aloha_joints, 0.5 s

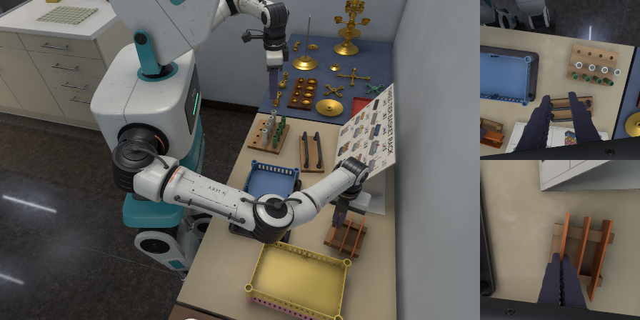R joints 73 18 -89 60 -102 78 -21, 567 -133 65, 1 0 -100, 90 -43 0, 3. L joints 110 55 -90 120 108 -98 66, 369 220 330, 0 -1 -100, 0 100 -1, 29. Torso joints 388. Base. Camera 316 -692 969, -6 68 -73, 100 3 -5
[1.918, 0.966, -1.566, 2.098, 1.888, -1.712, 1.159, 0.23, 1.282, 0.321, -1.558, 1.056, -1.776, 1.362, -0.367, 0.02, 0.388, 0.000, 0.000, 0.000]

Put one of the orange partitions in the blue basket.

[1.918, 0.965, -1.566, 2.099, 1.888, -1.712, 1.160, 0.23, 1.370, 0.395, -1.547, 1.294, -1.738, 1.462, -0.538, 0.00, 0.388, 0.000, 0.000, 0.000]
